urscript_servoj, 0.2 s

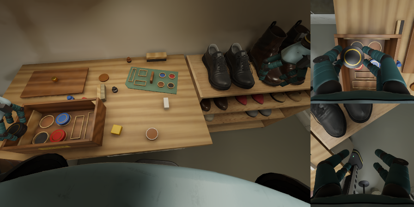R joints 84 71 -71 91 -92 103 -52, 474 -419 996, 0 0 -100, -33 -95 0, 57, tips 19 -37 130, 19 36 131, -19 36 131, -19 -36 131. L joints 90 124 -90 130 -102 95 16, 235 520 936, -6 21 -97, 98 18 -2, 44, tips 18 7 130, 19 -53 132, -19 -55 130, -19 8 131. Torso joints 664. Base. Camera 118 6 1347, 50 4 -87, 8 -100 0
servoj([1.4618, 1.2455, -1.2391, 1.5804, -1.6024, 1.7997, -0.9122]) # right
rq_move(126) # right
set_thumb([0.019, -0.037, 0.130]) # right
set_index([0.019, 0.036, 0.131]) # right
set_middle([-0.019, 0.036, 0.131]) # right
set_ring([-0.019, -0.036, 0.131]) # right
servoj([1.5703, 2.1584, -1.5703, 2.2759, -1.7789, 1.6562, 0.2837]) # left
rq_move(155) # left
set_thumb([0.018, 0.007, 0.130]) # left
set_index([0.019, -0.053, 0.132]) # left
set_middle([-0.019, -0.055, 0.130]) # left
set_ring([-0.019, 0.008, 0.131]) # left
set_torso([0.664])
set_base([0.000, 0.000, 0.0000])

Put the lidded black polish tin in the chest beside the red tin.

servoj([1.4617, 1.2467, -1.2391, 1.5819, -1.6022, 1.7990, -0.9120]) # right
set_index([0.019, 0.037, 0.131]) # right
set_ring([-0.019, -0.037, 0.131]) # right
servoj([1.5647, 2.1628, -1.5903, 2.2799, -1.7969, 1.6367, 0.2908]) # left
rq_move(153) # left
set_middle([-0.019, -0.043, 0.132]) # left
set_ring([-0.019, -0.001, 0.127]) # left
